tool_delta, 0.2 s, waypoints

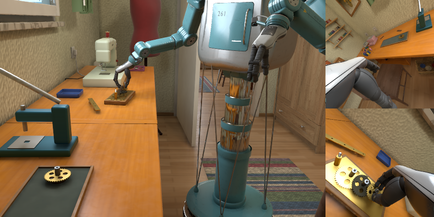R -212 348 1568, 0 100 1, -99 0 12, 19, tips 15 30 124, 24 64 125, 6 64 125. L 281 143 834, 0 100 0, 60 0 80, 96, tips 15 12 123, 21 -106 124, 4 -106 125. Base. Camera 413, 1 29 96, 100 -2 0

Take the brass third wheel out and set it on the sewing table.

R500500500500500500501t500500500i500498500m500498500 L500500500 B500500500
